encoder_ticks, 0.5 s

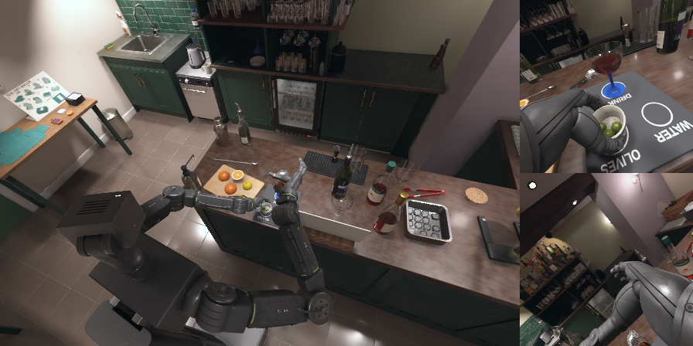R joints 38 49 -20 126 29 -53 122, 574 -182 442, 59 80 -10, 81 -59 0, 81, tips 13 -23 96, 17 101 97, 3 102 98, -11 102 95, -23 96 79. L joints 60 14 -90 80 22 -55 103, 571 -66 41, 6 -40 -91, -99 -17 1, 46, tips 14 -10 104, 20 -69 105, 5 -69 106, -9 -36 47, -18 -35 43. Torso joints 924. Base. Camera 63 -435 1141, 50 36 -79, 47 -87 -10
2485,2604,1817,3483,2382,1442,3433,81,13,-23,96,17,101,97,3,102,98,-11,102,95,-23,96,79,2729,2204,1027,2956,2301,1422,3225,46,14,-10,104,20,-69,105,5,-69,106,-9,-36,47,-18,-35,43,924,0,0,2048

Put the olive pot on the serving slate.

2485,2604,1817,3483,2382,1441,3434,81,13,-24,96,17,102,96,3,102,98,-11,102,95,-24,98,76,2728,2209,1028,2961,2301,1420,3226,31,15,-23,103,20,-62,105,5,-64,105,-9,-36,47,-18,-35,43,924,0,0,2048
